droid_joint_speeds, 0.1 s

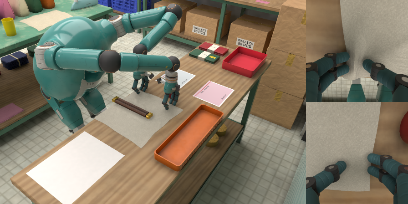R joints 133 20 -101 62 112 -73 -24, 554 100 17, 2 1 -100, -1 100 1, 34, tips 0 -26 145, 12 25 146, -12 25 146. L joints 135 62 -104 136 -87 65 9, 355 108 15, 0 0 -100, 0 -100 0, 21, tips 0 18 143, 12 -20 144, -12 -20 144. Torso joints 327. Base. Camera 1118 -867 867, -46 66 -60, 81 59 3

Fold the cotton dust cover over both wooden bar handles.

[0.00, 0.04, 0.00, 0.04, -0.01, 0.00, 0.00, 0.75, 0.000, 0.000, -0.010, 0.000, 0.000, -0.010, 0.000, -0.009, -0.011, 0.00, -0.06, 0.02, -0.05, 0.03, 0.01, 0.01, 0.88, 0.000, -0.015, -0.003, 0.000, 0.026, -0.006, 0.000, 0.026, -0.006, 0.000, 0.000, 0.000, 0.00]
